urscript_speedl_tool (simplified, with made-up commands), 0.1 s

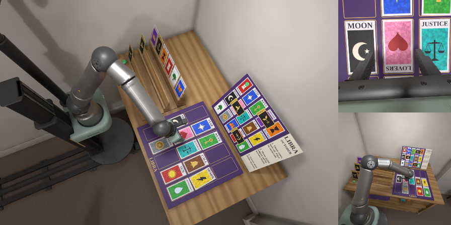R 50 1000 294, 38 91 16, 45 -3 -89, 76. Camera 1860, 0 92 38, 100 0 0

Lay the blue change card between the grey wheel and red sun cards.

speedl(in_tool([0.047, -0.054, -0.041, -0.11, 0.00, -0.72]), a=5)
rq_move(79)
